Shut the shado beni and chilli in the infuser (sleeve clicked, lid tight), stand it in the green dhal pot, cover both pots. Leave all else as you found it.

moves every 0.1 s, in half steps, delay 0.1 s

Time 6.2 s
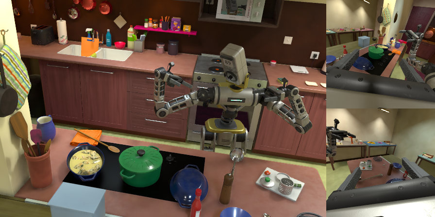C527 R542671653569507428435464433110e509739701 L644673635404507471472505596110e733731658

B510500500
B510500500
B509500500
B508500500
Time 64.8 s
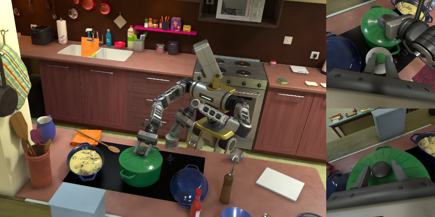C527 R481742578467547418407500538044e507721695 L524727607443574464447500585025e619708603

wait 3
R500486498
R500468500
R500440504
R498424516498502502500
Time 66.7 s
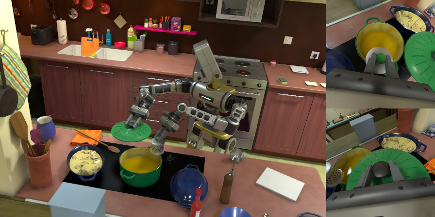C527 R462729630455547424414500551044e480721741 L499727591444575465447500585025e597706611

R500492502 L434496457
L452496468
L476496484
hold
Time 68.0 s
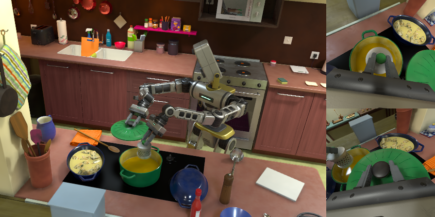C527 R462728631455547424414500551044e480721742 L485727583444574464447500585025e584704621

L502518500
L502542502
L502568502
L502580502
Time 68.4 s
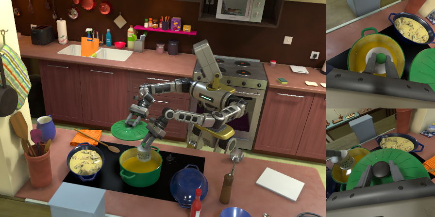C527 R462728631455547424414500551044e480721742 L485733583443574464446500584025e585706620

L500586504
L500580502
L502562502
L502544502
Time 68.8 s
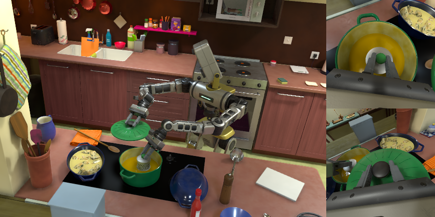C527 R462728631455547424414500551044e480721742 L485751583444574464447500584025e587716618

L502532502
L502524502
L502514502
L502504500500500500517
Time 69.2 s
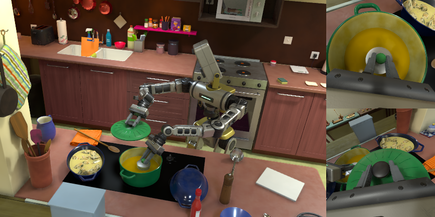C527 R462728631455547424414500551044e480721742 L485758583443574464447500585025e587720618

hold
hold
hold
hold
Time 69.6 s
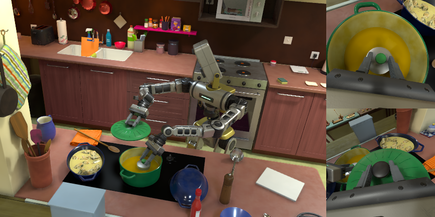C527 R462728631455547424414500551044e480721742 L485758583443574464447500585042e587720618

hold
hold
hold
hold
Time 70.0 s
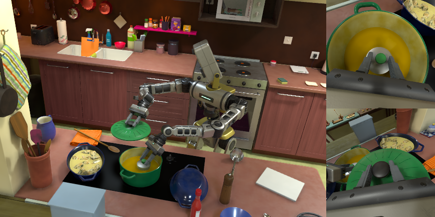C527 R462728631455547424414500551044e480721742 L485758583443574464447500585042e587720618

hold
L502496502
L508480506
L518460512
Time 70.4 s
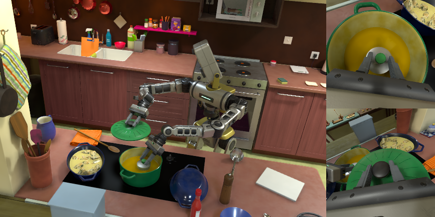C527 R462728630455547424414500551044e480721742 L486756584443574464447500585042e588719617

L530440518
L542428524500500500507
L556434536
R504496498 L568450543500500500509
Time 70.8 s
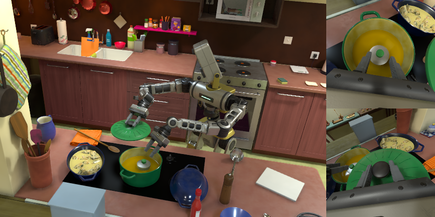C527 R462728631455547424414500551044e480721742 L493744588443574464447500584049e594715613

R510496480 L578470549
R520498458500498500500 L582482551502500500512
R529498432498494502500 L582490549
R533500414498492502500 L576492547
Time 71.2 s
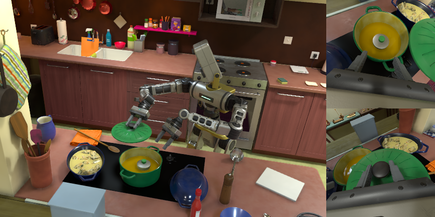C527 R464729624456547424414500550044e481721737 L510738599443574464446500584070e608713606

R537502406500492500500 L560494538
R539502404500492500500 L542496528
R539502402498490500500 L522498516
R539500404498492500500 L508500506
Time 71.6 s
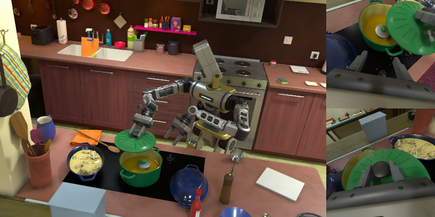C527 R473730600461547421410500544044e490721714 L521737606443574464446500584070e619713603

R539500404500492500500
R539502408500492502500
R529516430498494502500
R520532456498496500500
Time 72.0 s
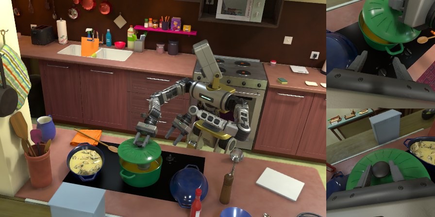C527 R480733581465547419408500539044e504718697 L522737606443574464446500584070e619713603

R508536482
R504530496
R502522502
R502514502
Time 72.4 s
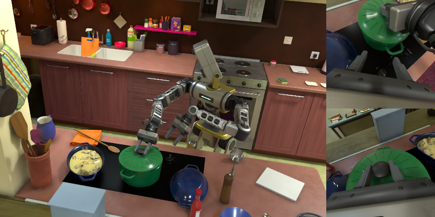C527 R481740578466547418408500539044e507720694 L521737606443574464446500584070e619714603

R502506502
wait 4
R500496502
hold
hold
hold
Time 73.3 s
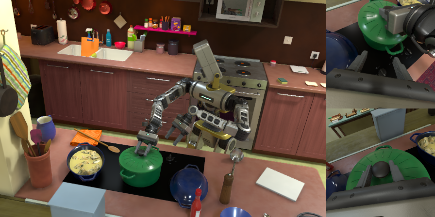C527 R481742578466547418408500538044e507721695 L521737606443574464446500584070e619714603

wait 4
R500498500500500500522 L510504482498504496500
R502496502 L522512462496508494496
R508488514 L534520440496512492500
R514476528502498500500 L539524428494514488489
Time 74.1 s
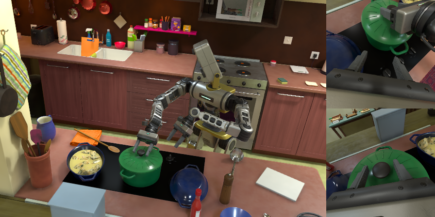C527 R482740579466546418408500538066e506721696 L526739598444576466451504587066e625714602

R530464540504490504500 L541524420492516486500
R548466544508480506497 L543526418492518488492
R562492534514468510500 L545526416494516488500
R568518521516460514494 L545526416494516486492
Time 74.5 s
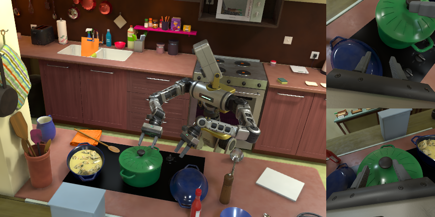C527 R491734588476550417403494525063e497720704 L535745580448579468463513592051e634716602

R570530515518458514500 L543526416492516486500
R568532513518456514496 L543526418492518488492
R566530513518456514500 L545526416492518486500
R564528515516456514495 L545526416492516486492
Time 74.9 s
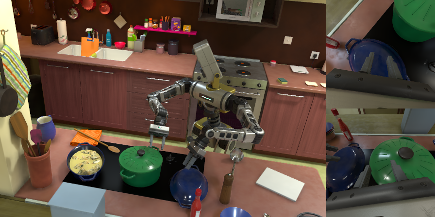C527 R506741591496559419402482491053e496720705 L545751562452583470477521595035e638717602

R562528516516458514500 L543526420494516488500
R560528516518458516495 L539524426494514488489
R562528516518456516500 L532518442494512490500
R560528518516456514495 L522512458496508494500
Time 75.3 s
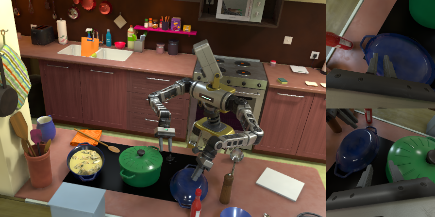C527 R518746594512568428411475462043e497720704 L553755547456585472488526596016e637717602

R560528518516458514500 L512506478498504496500
R560528518518458514496 L504502492498502498500
R560528520518456516500
R558528520516456516495
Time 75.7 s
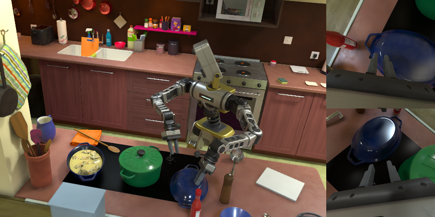C527 R533753598526580446434473429034e503719698 L555757543457586472492527596016e636717602

R560528520516458514500
R560528522516458514495
R560528522516458514500
R558528520516462514492
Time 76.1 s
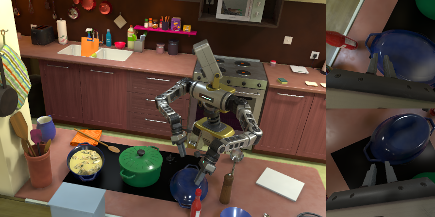C527 R546759603532588465463478410024e511718691 L555757543457586472492527596016e636717602

R548522516512468512500
R534516512510476508500
R518508506
R506502502
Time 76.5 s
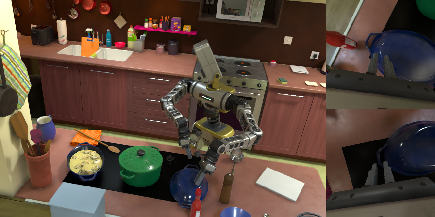C527 R554763605531592478481483403016e518718687 L555757543457586472492527596016e636717602

R500500500500500502500
hold
R500500500500500500500
hold
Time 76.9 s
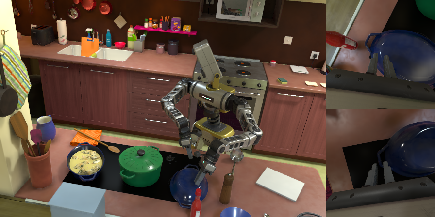C527 R554763605530593478482483403016e519718687 L555757543457586472492527596016e636717602

hold
R500502500
R498502498 L500502498
hold
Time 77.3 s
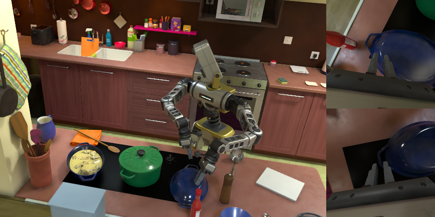C527 R554763605531593478481483403016e518718687 L555757543457586472492527596016e636717602

R500500500 L498500500
hold
hold
R506516498500496500500
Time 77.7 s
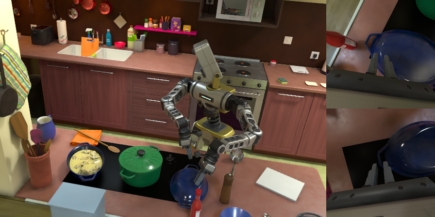C527 R554763605531593478481483403016e519718687 L555757543457586472492527596016e635717602

R512534496500494500500
R518544494500494500500
R516544494500494500500
R512538496500494500500
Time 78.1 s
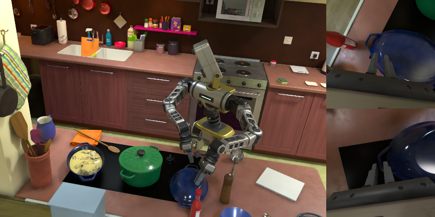C527 R557770604531593479485483403016e521721686 L555757543457586472492527596016e635717602

R506528498
R504522498
R504518498
R502512498
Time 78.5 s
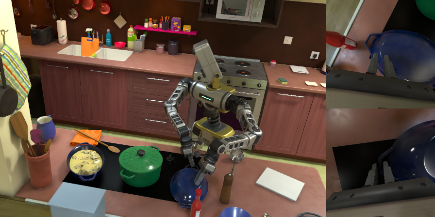C527 R558777604532593480487483402016e524724685 L555757543457586472492528596016e635717602

hold
R500500500
R500500500500500500484
hold
hold
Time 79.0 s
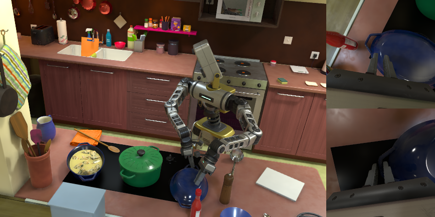C527 R558777604532593480487483402009e525724685 L555757543457586472492527596016e635717602

hold
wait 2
R498498512492498502500
R494494526486494502500
R492492540480492502500
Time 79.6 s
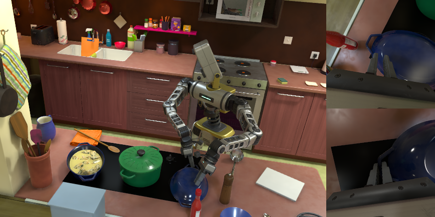C527 R558777605531592477488479403009e522725686 L555757543457586472492527596016e635717602

R492492548476490500500
R492490552472490500500
R492490552472490500500
R492492552474490500500
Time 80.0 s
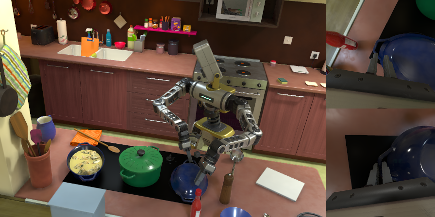C527 R556777616532587463495463407010e506728698 L555757543457586472492527596016e635717602

R494494548474490500500
R496494540478490500500
R498494530484492500500
R500496516
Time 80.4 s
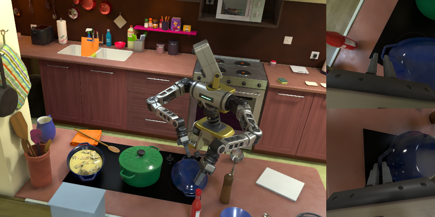C527 R554776625535580451501448415010e495731710 L555757543457586472492527596016e635717602

R500496506
R500496500498500500500
hold
L500504502
L496522502500504500500
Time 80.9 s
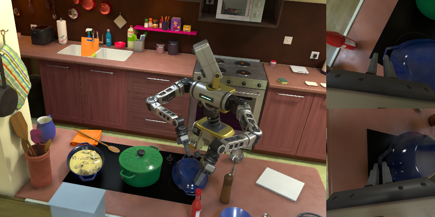C527 R554776626535579450502447416009e494732713 L555757543457586472492527596016e635717602

L492542500500510500500
L486560502500516500500
L484568502500516500500
L488556500500510500500
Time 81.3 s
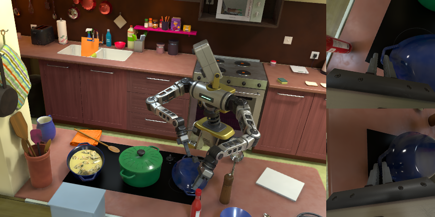C527 R554776626535579450502447416009e494732713 L552767543455586476500527596016e634721602

L492538498500506500500
L494528498
L494522498
L498512498
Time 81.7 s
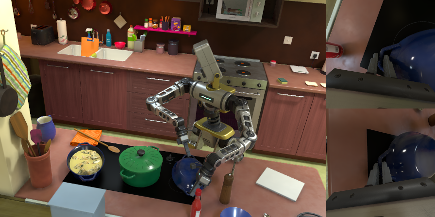C527 R554776626535579450502447416009e494732713 L550776543454586478504527596016e630725603

L500504500
hold
L500500500500500500484
hold
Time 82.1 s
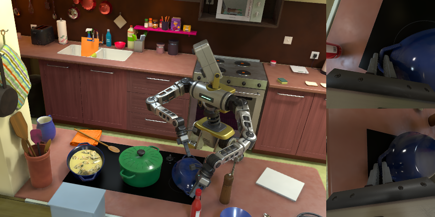C527 R554776626535579450502447416009e494732713 L550777543454586477504527596016e629726603

R500496502 L500498498
L498498498500496502500
hold
hold
R500476502 L500474498
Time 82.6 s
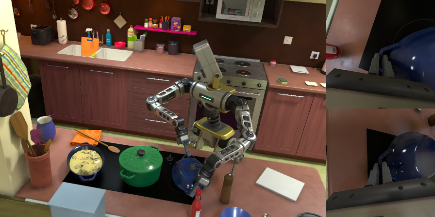C527 R554776626535579450502446416009e494732713 L550777543454586478506527596010e629726603

R500452502 L500448498
R500428502 L498414498
R502412506 L502398502498494502500
R506406514498496498500 L516394510498492502500
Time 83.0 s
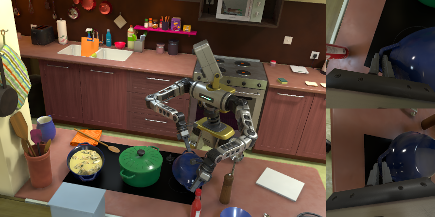C527 R554763626535579450502446416009e492725712 L550763543454586478506527596010e630720602

R512408524498492498500 L532400520500488502500e548460498
R520418536498490498500 L548410532500486504500e570462501
R524426544498488498500 L560420542500482504500
R528432550498486498500 L568426547500480504500
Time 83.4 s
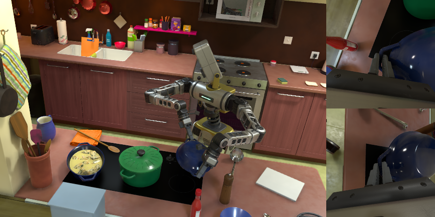C527 R557747632538579452507446416009e491718712 L558747549456586475500528596010e639714602

R528436552498484498500 L572430551500480502500
R528438552498484498500 L574434551500480502500
R526442550500484498500 L570438549500480504500
R522452540500486498500 L558448542500482504500
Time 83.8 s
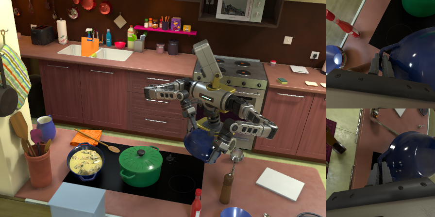C527 R563734643543579457517446417009e489712714 L574734560459586470489527596010e656710605

R516466528498490498500 L542460530498486502500
R508482516 L522476514
R502492506500498496500
L502492498500494502500
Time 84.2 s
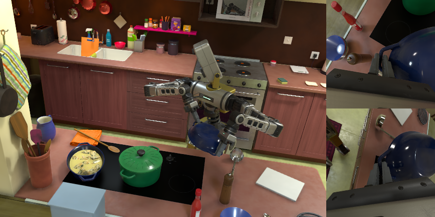C527 R566728647545579459521446419009e489708714 L581728566461586468484528595010e664708609

hold
L500492498
R500496502
B500500495
B500500486
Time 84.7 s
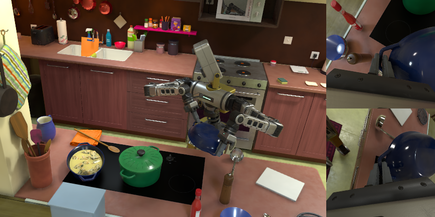C527 R566728647545579459521446419009e489708714 L581728565461587468484527595010e664708608

B500500475
L498492498 B500500465
B500500456
L498492498 B500500448
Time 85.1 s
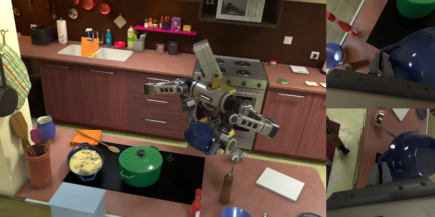C527 R559728651542579456514446417009e489708726 L567728568458587472492527596010e652708602

B500500441
B500500435
R500496504 L498492498 B500500429
B500500425
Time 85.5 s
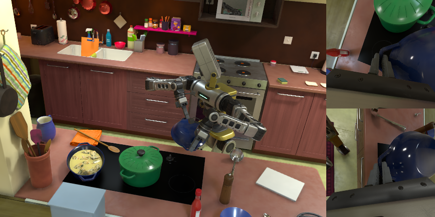C527 R546728660533579449498446416009e491708748 L539728577454587480510527596010e627708595

L498492498500494504500 B500500422
L500492498 B500500421
B500500421
B500500422
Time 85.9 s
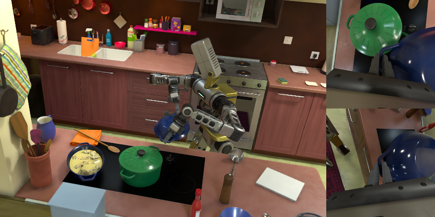C527 R534728673521579443481446418009e497708768 L510728593451587490530527591010e603708593

B500500424
B500500428
B500500433
L500492496 B500500440
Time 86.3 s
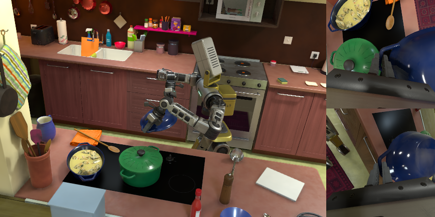C527 R524728690507579439462446425009e510708791 L482728618450587502550527582010e573708596

B500500447
B500500455
L500492494 B500500464
B500500474
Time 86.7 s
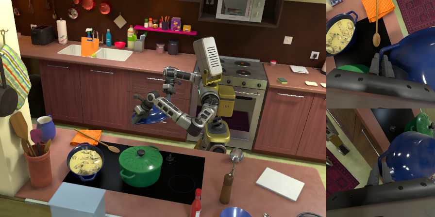C527 R520728704497579439450446433009e525708807 L465728641451587511564527572010e549708604

R502498498 B500500484
L500492494 B500500493
hold
hold
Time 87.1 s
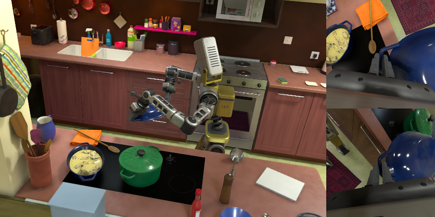C527 R519728707494579439447446435009e527708809 L462728647452587513567527569010e546708605

hold
hold
R502496502500500500500 L502496500500500500500
B504500500
B510500499
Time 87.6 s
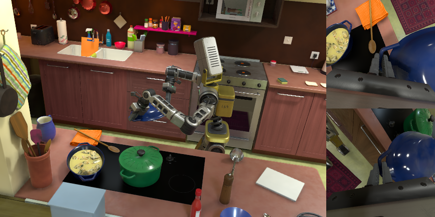C527 R519728707494579439447446435009e527708809 L462728646452587513567527569010e546708605

B517500498
B525500497
B532500496
B538500496
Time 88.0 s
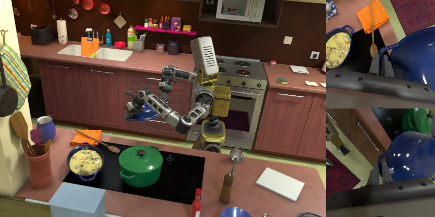C527 R511728709494579439447446435009e521708810 L454728648452587513568527569010e539708606

B544500495
R500496502 B550500494
B555499494
B559499494
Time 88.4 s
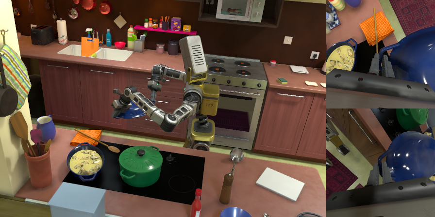C527 R490728713493579439446446436009e503708814 L432728653452587514569527568010e518708609

B562500493
B565500492
B568499492
B571499492
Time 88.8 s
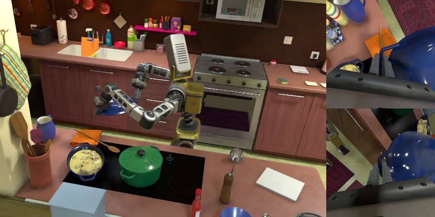C527 R462728719492579440444446437009e479708819 L403728661452587515570527566010e489708615

B572500492
B572500492
B571499492
B570499492
